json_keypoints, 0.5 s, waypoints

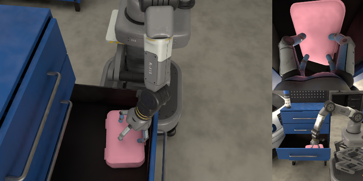R 414 -5 97, 7 -32 -95, 61 76 -21, 80, tips 0 -47 123, 45 0 122, 0 46 123, -46 0 123. Camera 774 46 886, -56 -5 -83, -11 99 1
{"arm": {"points": [406.1, 33.3, 210.5, 383.3, -43.2, 107.8, 444.7, 33.0, 86.3], "thumb": [0.0, -47.2, 122.8], "index": [44.8, 0.0, 122.0], "middle": [0.0, 46.4, 122.8], "ring": [-46.5, 0.0, 123.2]}}

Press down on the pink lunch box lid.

{"arm": {"points": [406.8, 34.4, 214.5, 384.4, -43.9, 113.0, 446.6, 31.8, 90.6], "thumb": [0.0, -47.6, 123.4], "index": [47.9, 0.0, 123.5], "middle": [0.0, 46.8, 123.2], "ring": [-46.8, 0.0, 123.2]}}
